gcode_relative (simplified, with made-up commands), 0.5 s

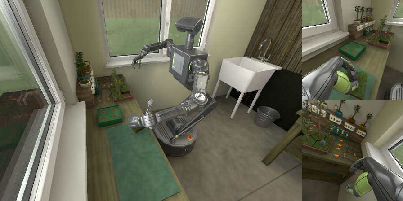R 326 -445 137, 7 13 -99, 96 -29 3, 35, tips 15 22 124, 24 72 125, 6 72 126, -10 40 66, -21 39 59. L 539 324 94, -33 -47 -82, -82 57 1, 19, tips 15 -28 124, 24 -61 125, 6 -65 125, -10 -41 56, -22 -41 51. Base. Camera 704 939 707, -31 -76 -58, -93 36 3

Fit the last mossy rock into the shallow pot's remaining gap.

T1 G91 G1 X0.0 Y0.0 Z0.0 A0.0 B0.0 C0.0 S35.1
T2 G91 G1 X4.5 Y-34.5 Z27.7 A0.1 B-1.3 C10.5 S4.7
T2 M100 (ring) 0.4 -1.7 -0.8
